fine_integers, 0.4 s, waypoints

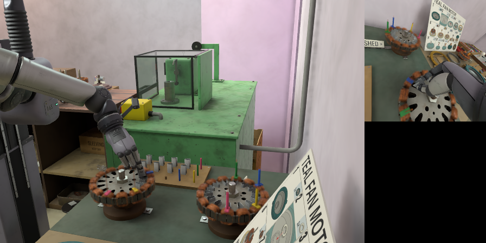R 503 -286 100, 29 20 -94, 48 -88 -4, 1, tips 12 29 105, 13 48 105, 6 37 59, -8 35 53. Base. Camera 712 -982 449, -13 94 -31, 99 13 -3
50283,-28563,10009,-28876,-7261,-5044,99,1175,2907,10452,1332,4839,10528,560,3694,5925,-844,3467,5268,0,0,0

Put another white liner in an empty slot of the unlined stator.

50124,-28568,9584,-28825,-7133,-4877,0,1183,3192,10374,1386,4532,10461,557,3687,5906,-842,3469,5260,0,17,0
